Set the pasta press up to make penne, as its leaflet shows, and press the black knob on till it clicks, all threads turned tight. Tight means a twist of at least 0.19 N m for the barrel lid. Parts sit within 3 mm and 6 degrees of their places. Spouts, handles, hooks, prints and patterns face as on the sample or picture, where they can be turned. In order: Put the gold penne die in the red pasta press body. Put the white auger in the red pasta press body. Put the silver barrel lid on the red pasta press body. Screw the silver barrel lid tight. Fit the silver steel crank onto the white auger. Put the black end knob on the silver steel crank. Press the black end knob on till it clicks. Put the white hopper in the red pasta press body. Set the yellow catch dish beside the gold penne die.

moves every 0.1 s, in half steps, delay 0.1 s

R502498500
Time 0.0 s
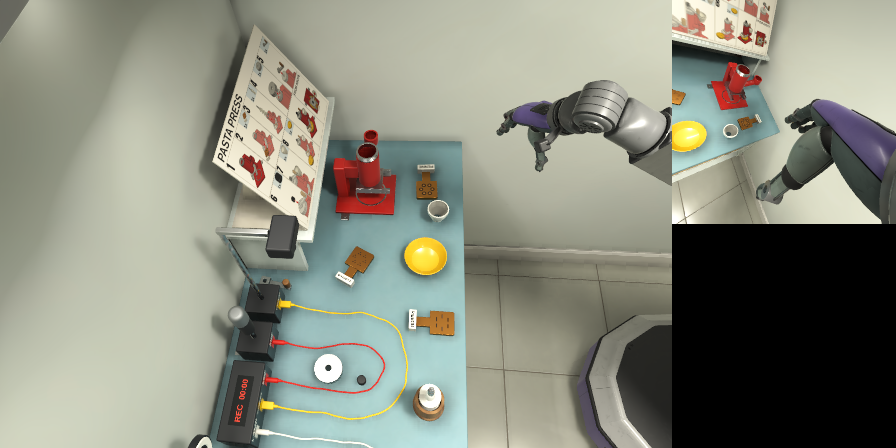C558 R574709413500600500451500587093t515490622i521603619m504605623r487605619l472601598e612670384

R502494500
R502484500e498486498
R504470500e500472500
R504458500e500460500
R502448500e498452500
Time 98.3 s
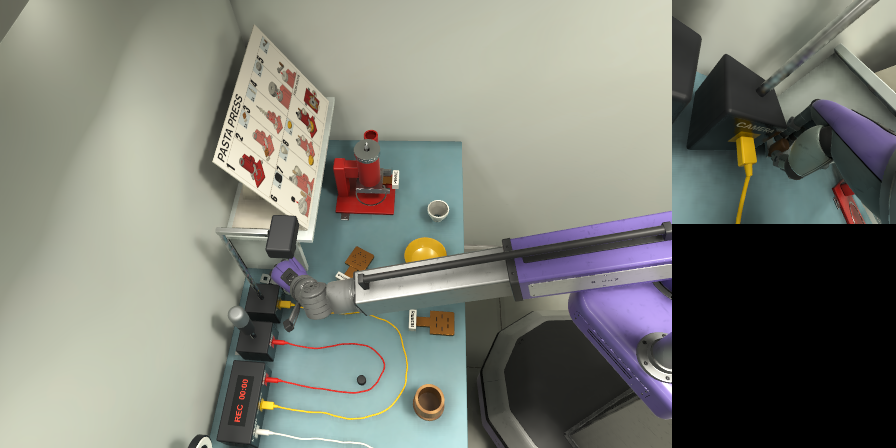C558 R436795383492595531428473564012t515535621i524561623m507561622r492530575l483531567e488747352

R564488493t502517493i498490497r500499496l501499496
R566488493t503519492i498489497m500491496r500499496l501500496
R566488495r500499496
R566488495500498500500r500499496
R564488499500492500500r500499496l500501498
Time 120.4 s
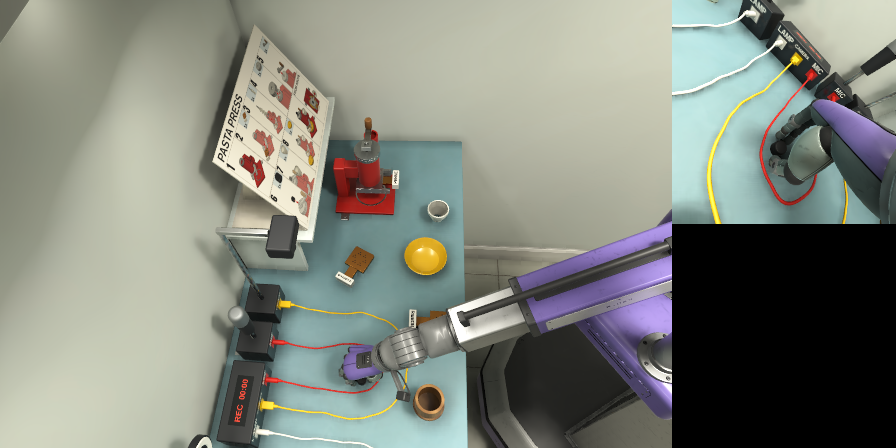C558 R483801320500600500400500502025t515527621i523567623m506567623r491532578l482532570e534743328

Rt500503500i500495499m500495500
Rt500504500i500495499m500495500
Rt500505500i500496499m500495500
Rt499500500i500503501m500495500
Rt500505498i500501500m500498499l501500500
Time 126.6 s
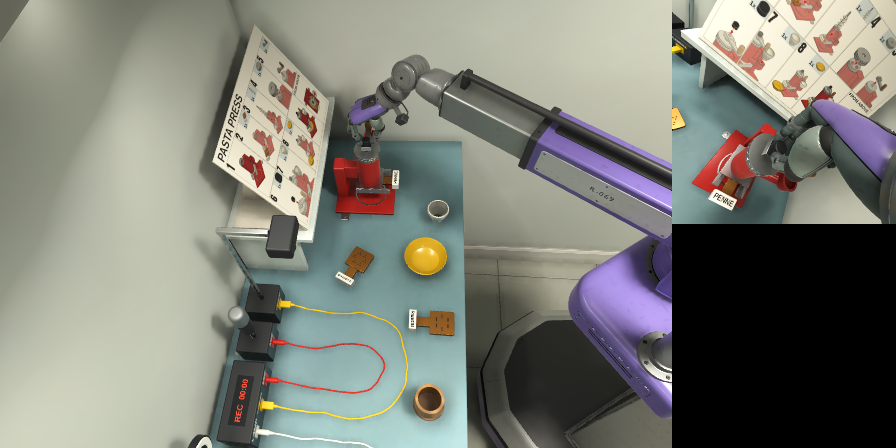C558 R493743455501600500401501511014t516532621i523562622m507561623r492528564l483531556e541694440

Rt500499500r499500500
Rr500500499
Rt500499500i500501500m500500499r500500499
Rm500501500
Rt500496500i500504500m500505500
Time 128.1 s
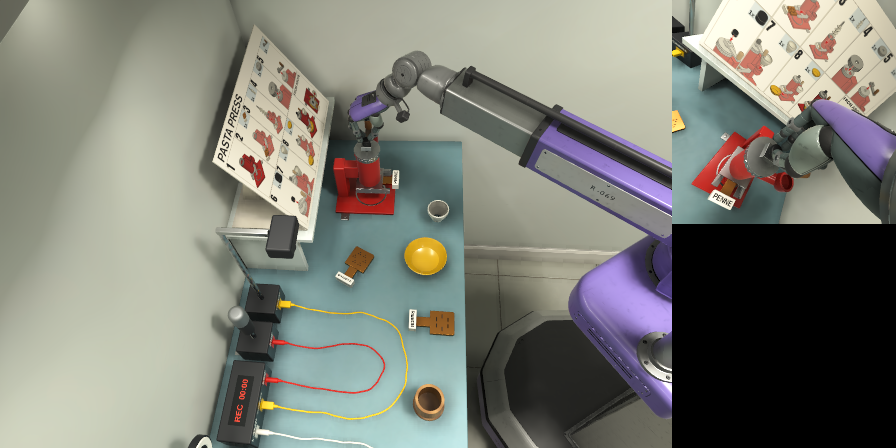C558 R493739455500600501401500511007t515537622i524561623m506555623r491531578l481532570e541691439

Rt500504500
Rt500504500i500501500
Rt500504500
hold
hold
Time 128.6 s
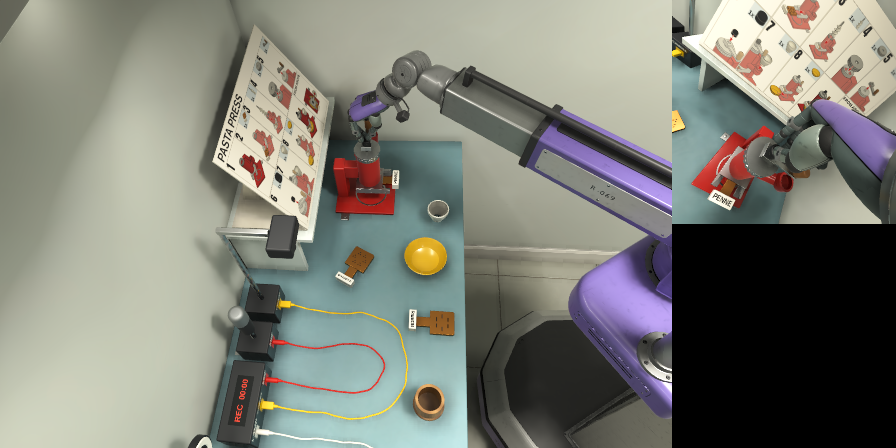C558 R493739455500600501401500511000t515542622i524559622m506552623r491531578l481532570e541691439

Rt500500499i500503501
Rt501507497i500501500m500495498r500500498l501500500
R502502498t502515493i499497499m499492496r500499496l501500497
R502508498t502521490i498492498m499489494l502499496
R502510498t501512494i499497499m499493496r500499496l502500496
R502510498t498499501i500503501m500499500r500499496l502500496
R502512498t498502499i501500500m499498499r500499496l501499496
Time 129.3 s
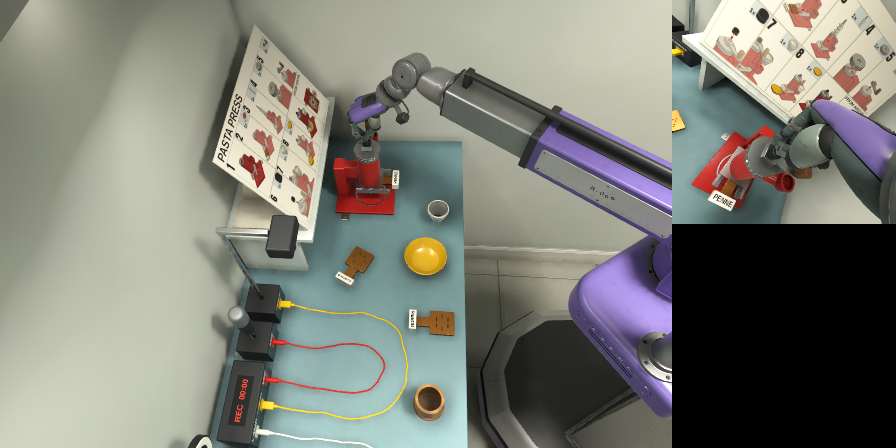C558 R493741455500600501401500511000t518550619i523559622m507548621r492530575l483531566e541692439

R502516500t500510495i500495498m499495497r500499496l501499496
R502520502t500513493i499492498m499493497r500499496l501499496
R504522502r500499496
R504520502m500497499r500499496l500500498
R506516501r500499496l500500498
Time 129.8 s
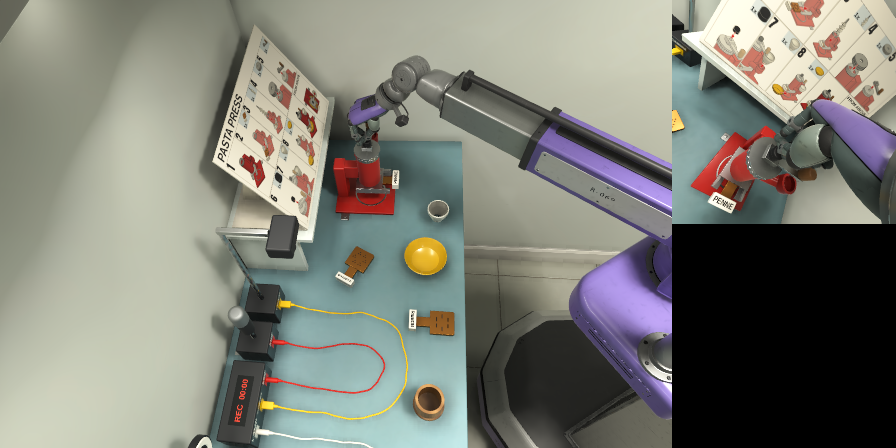C558 R493742454499600501401499511000t517554617i524561622m505540617r492529569l484530560e541693439

Rr500500496
Rm500504503l500501499
Rr500500497
R506516501r500500497
R504518502t500506497l501500500
R504522502r500501498
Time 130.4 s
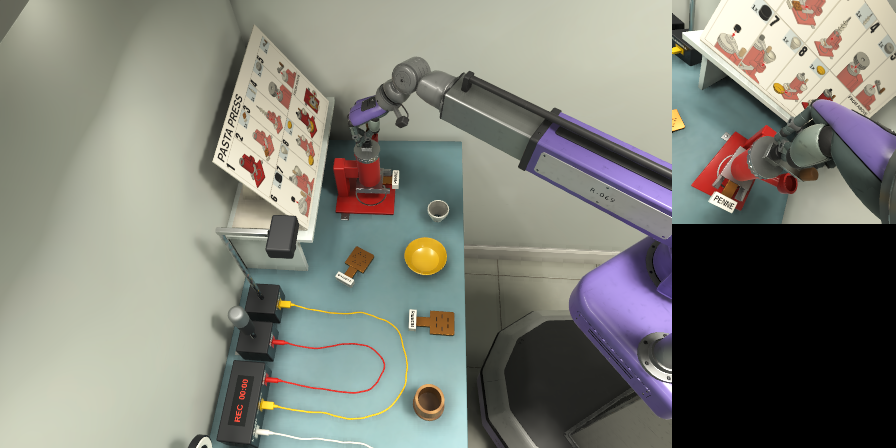C558 R493743454500600501401499511000t517556616i524562623m505538615r492528565l483531557e541694439

R504524504
R504524504
hold
hold
R504508504t500502499i498492498m500506505
R504494504t499487505i499502500m502520509r499500503l500501504
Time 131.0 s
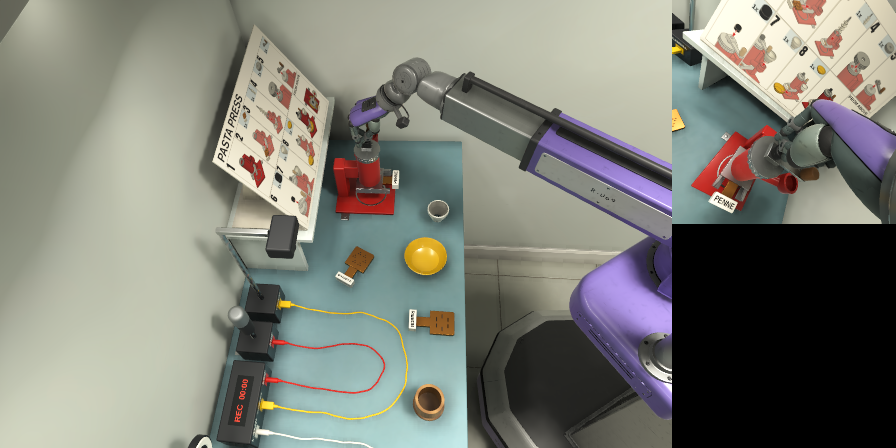C558 R493743454499600501401499511000t517557615i524563623m505538614r492529564l483531556e541694439

R504478502t498463508i501517501m502538510r499501506l500501511
R506466497498500500500t498453506i501525500m501545507r499502512l499501512
R518470484496498500500t497458503i500522499m500533502
R535480468494494501500t499478499m500519499l500501505
R555494448492490501500r500501502
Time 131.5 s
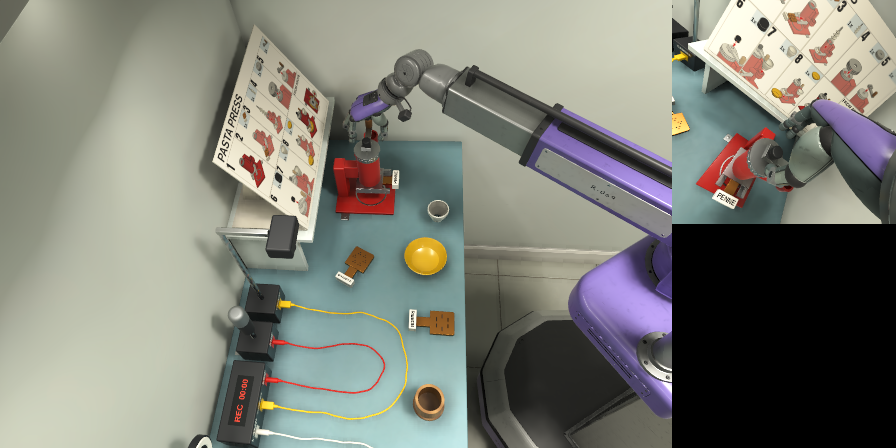C558 R495737452500600499401500510060t515510623i524587623m506583623r491531577l482532568e542690438

R570508436490488501500i500501500l500501502
R578534439490490501500t500499500
R577560453490494499500l500500502
R573576468492496499500
R568584477492498499500
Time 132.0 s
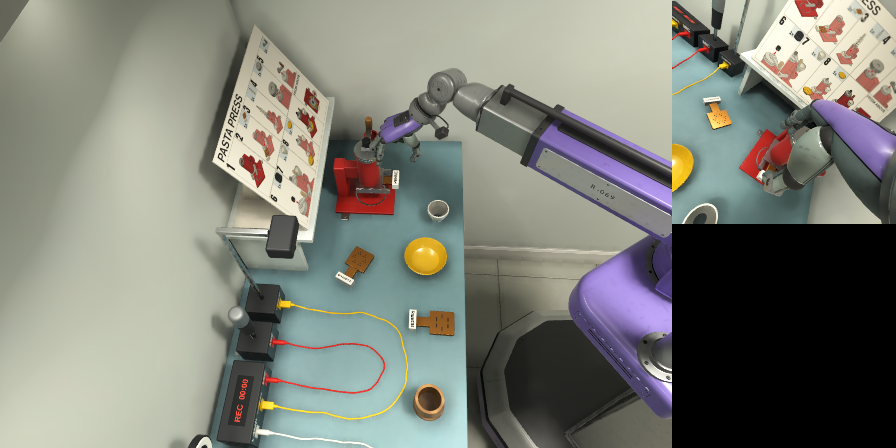C558 R513746438500600491400500502069t515506622i524589623m507589623r491532578l482532570e559695429

R564588481494498499500
R563590485494498499500
R561590487494500501500
R559590492494500501500
R555588492496500498500
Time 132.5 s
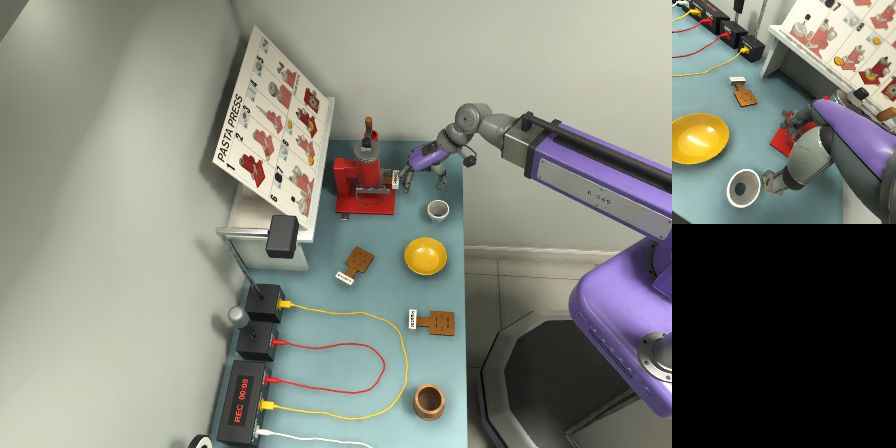C558 R529770433499599485400499501069t515506622i524589623m507589623r491532579l482532571e574715426

R552580494496500498500
R540562496
R526540497
R514520498
hold
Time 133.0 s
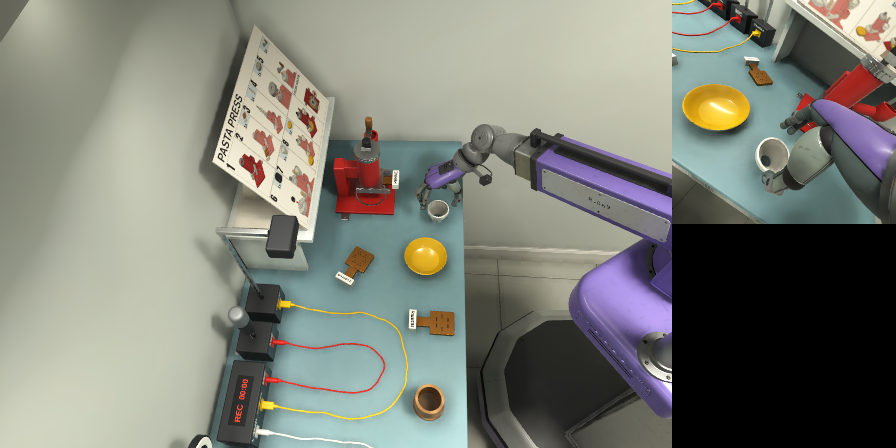C558 R539787432499599483400500501069t515506622i524589623m507589623r491532579l482532571e583731426

hold
hold
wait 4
R502510500498502500500
R500520500
R500524500
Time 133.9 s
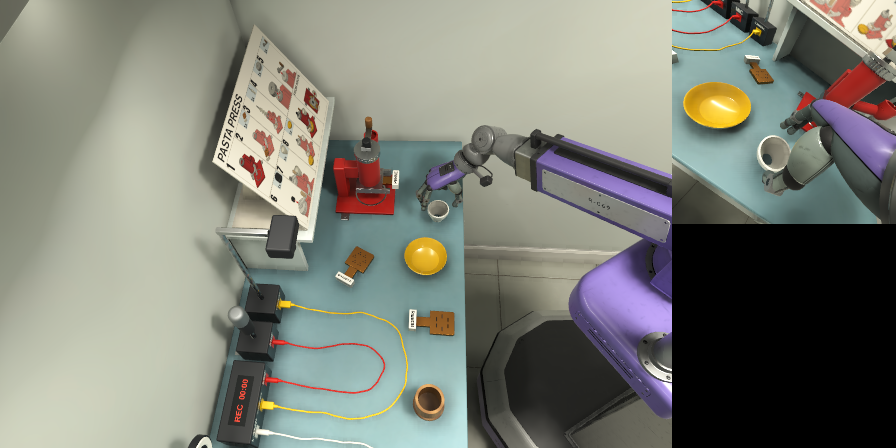C558 R539788432500598483400500502069t515506622i524589623m507589623r491532579l482532571e583732426

R502522500
R502512500
R502502502
hold
hold
hold
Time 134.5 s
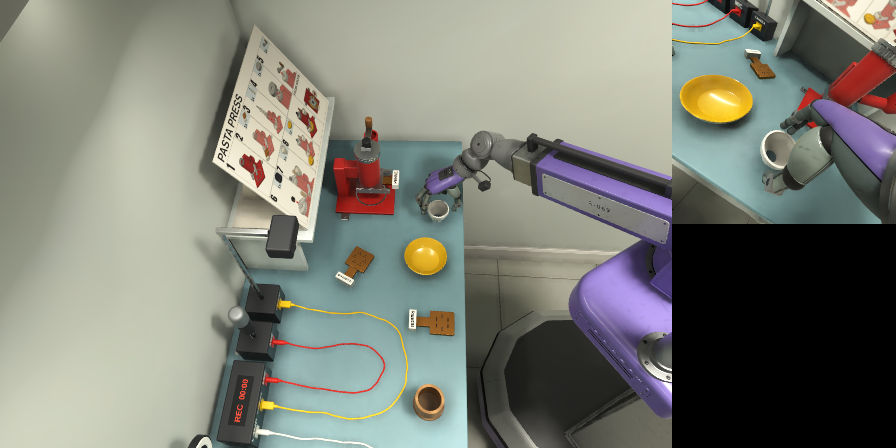C558 R539793432500598482400500502069t515506622i524589623m507589623r491532579l482532571e583736426

hold
hold
R500500500
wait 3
Rt500503500i500495500m500497500
R502500502t500505500i500494500m500495500
Ri500494500
Rt500503500i500494500m500495500
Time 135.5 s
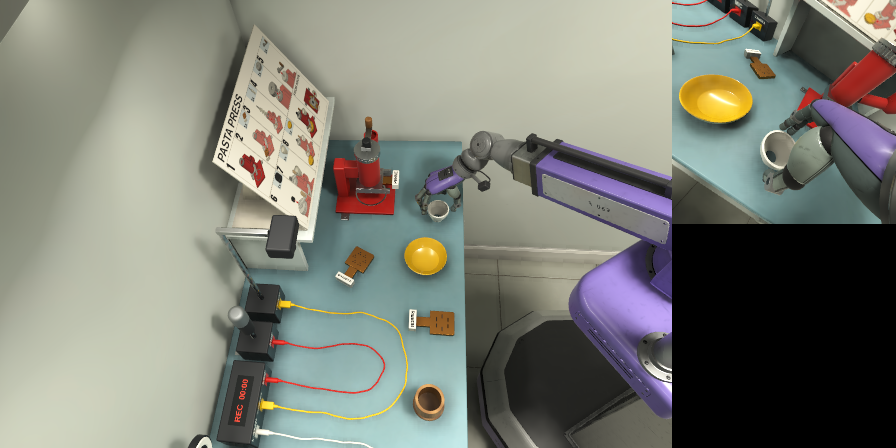C558 R539793432500598482400500502063t515508622i524585623m507587623r491532579l482532571e583736426

Rt500502500i500494500m500495500
Rt500502500i500494500m500495500
Rt500498500i500499500m500495500
Rm500494500
Rm500494500
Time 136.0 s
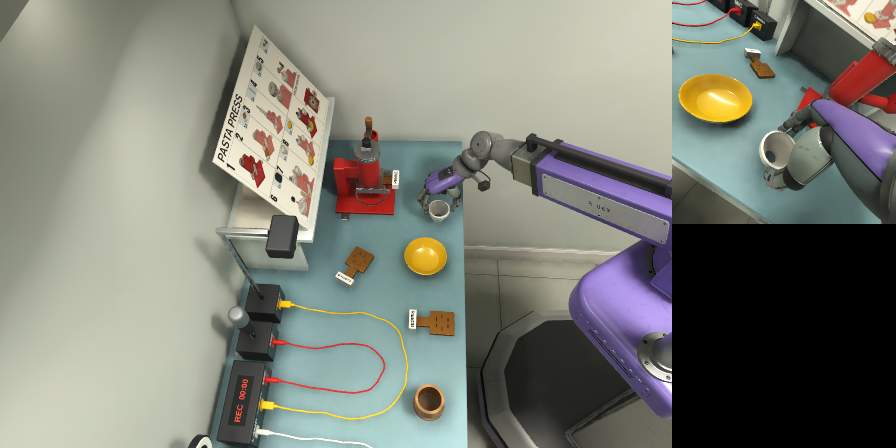C558 R539793432500598482400500502055t515510622i524579623m506580623r491532579l482532571e583736426

Rt500507499i500497500m500498499
R502496500t500516499i499494500m500496499r500499496l501500497
R502482500t501522496i499490499m500492497l502499496
R499464506i499489499m499489497r500499496
R493452525502504500500t501521496i499487499m499487497r500499496l502499496
